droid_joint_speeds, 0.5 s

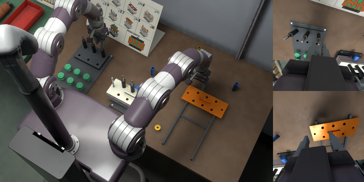R joints 7 69 17 55 0 40 -8, 565 -253 103, 0 0 -100, 1 -100 0, 70. L joints 10 50 25 74 0 31 -10, 507 267 150, 0 0 -100, 0 -100 0, 25. Torso joints 918. Base. Camera -250 -457 1573, 38 26 -89, 52 -85 -3

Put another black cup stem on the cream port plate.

[0.00, 0.00, 0.00, 0.00, 0.00, 0.00, 0.00, 0.26, 0.00, 0.10, 0.00, -0.07, 0.00, -0.04, 0.00, 0.74, 0.000, 0.000, 0.000, 0.000]
